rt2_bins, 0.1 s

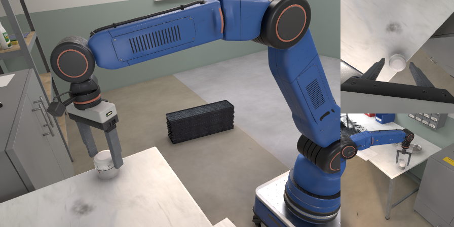R 1039 -207 56, 0 -1 -100, 52 -85 1, 90. Camera 1050 321 442, -33 -81 -49, -90 43 -10

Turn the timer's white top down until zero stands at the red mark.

0 127 128 140 128 123 128 76
